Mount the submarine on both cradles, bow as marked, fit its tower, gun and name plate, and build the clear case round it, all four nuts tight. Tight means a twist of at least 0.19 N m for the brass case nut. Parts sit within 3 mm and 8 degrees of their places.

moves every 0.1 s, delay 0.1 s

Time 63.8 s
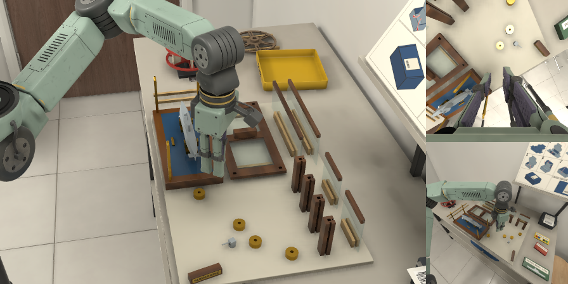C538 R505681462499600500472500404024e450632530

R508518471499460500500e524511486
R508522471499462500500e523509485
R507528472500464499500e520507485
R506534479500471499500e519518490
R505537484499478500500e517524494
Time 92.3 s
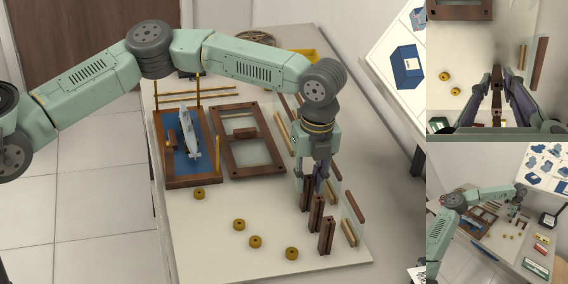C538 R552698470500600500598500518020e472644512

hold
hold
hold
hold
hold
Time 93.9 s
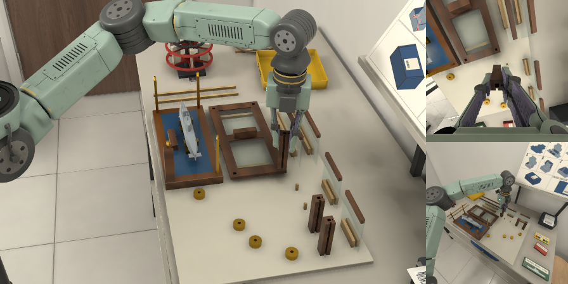C538 R537681492501600500598499478019e454637530

R472486541500522501500
R472485541500522501500
R472486541500521500500
R471486543500522500500
R472486541500522501500
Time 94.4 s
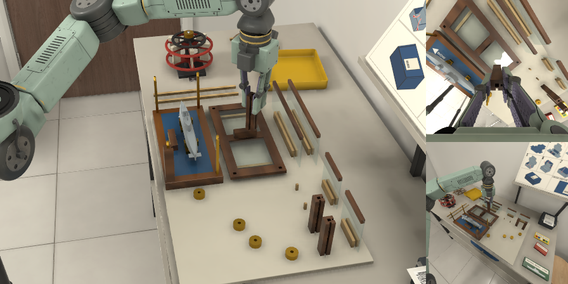C538 R521673515501600500580499440019e435638541

R473487540500522501500
R473487541500522500500e469493509
R472487543500522500500e468492507
R471488542500522500500
R472490541500522500500e473497505
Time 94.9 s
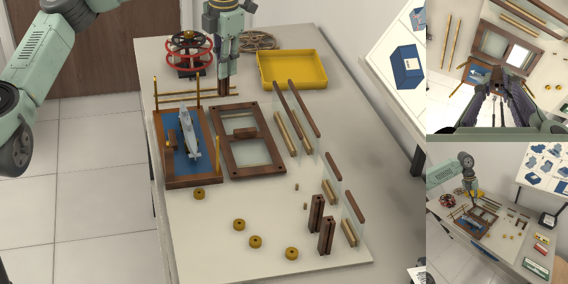C538 R505666538501600499549498413019e419637546

R474492538501522500500e474491502
R476495533501521501500e479496502
R485501522500513501500e488502502
R493506512
R498505505
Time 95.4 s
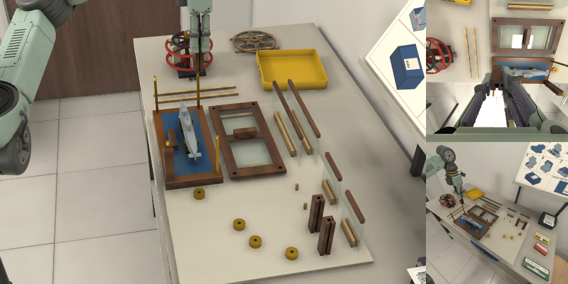C538 R494664555500600498518498402019e410636548

hold
R500500500
R500500500
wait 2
R501501501
R501502501
R500505501
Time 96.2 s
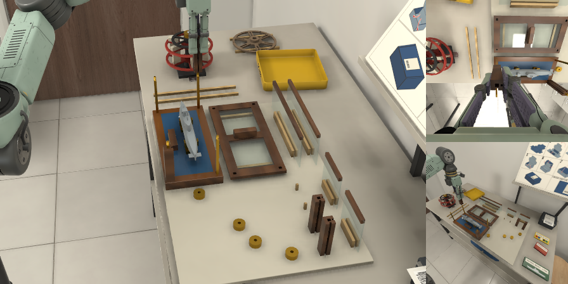C538 R494665556500600499518499402019e410636548

R500507500
R500505500
hold
hold
R500506500
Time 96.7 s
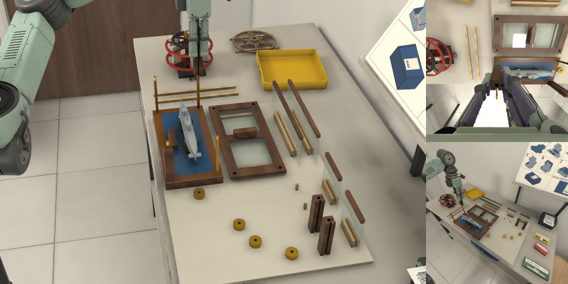C538 R494667556500600499518499402019e409637548

R500513499
R500522499
R500529499e493509504
R500533500e490504502
R499533500e492507503
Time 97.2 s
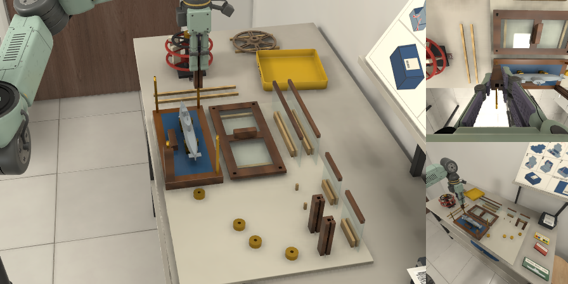C538 R494680555500600499518499402019e406640550

R499531500e494512504
R500528500
R500520500
R500511500
R500505500
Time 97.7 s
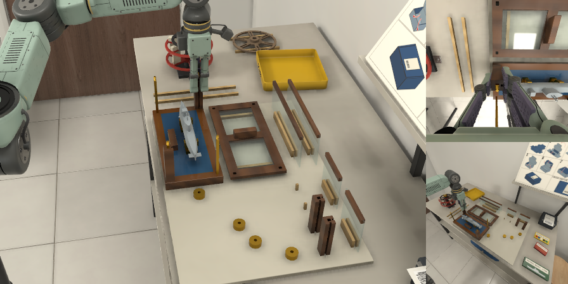C538 R494693555500600499518499402019e405646552

hold
hold
R500501500500500500510
R500501500500500500509
hold
hold
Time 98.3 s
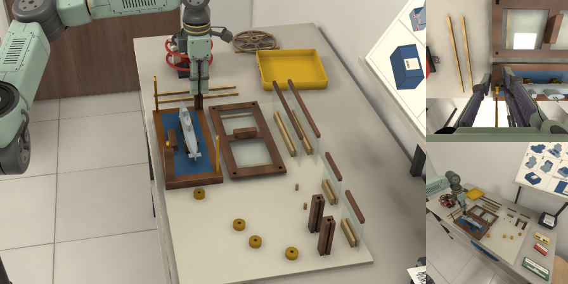C538 R494693555500600499518499402028e404646552

hold
hold
R500490500
R500479500
R501469498
R504466494
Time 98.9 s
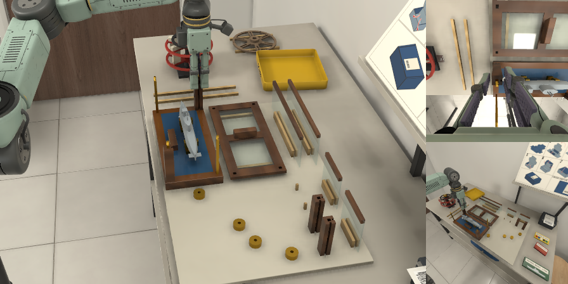C538 R494685555500600499518499402028e405642550

R513468480
R522474465500500500504
R527483455
R529491450
R531497448
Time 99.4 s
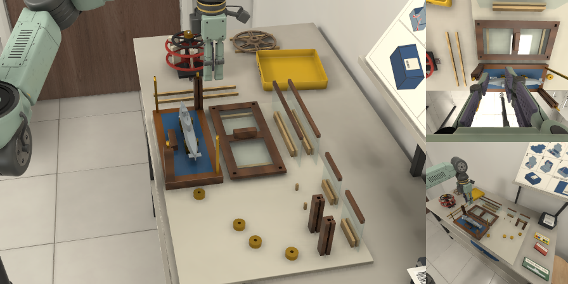C538 R505673536500600499518499402032e418634546

R532500448
R532503448
R532505449
R531506450501501499500
R531507449
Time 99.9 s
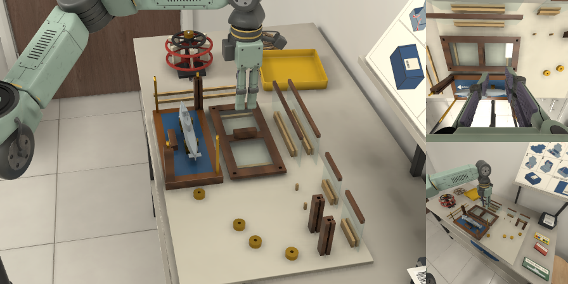C538 R523674508500600500518500402032e439632537

R531508448500500500500
R531508448
R532508448
R531509449
R531510449
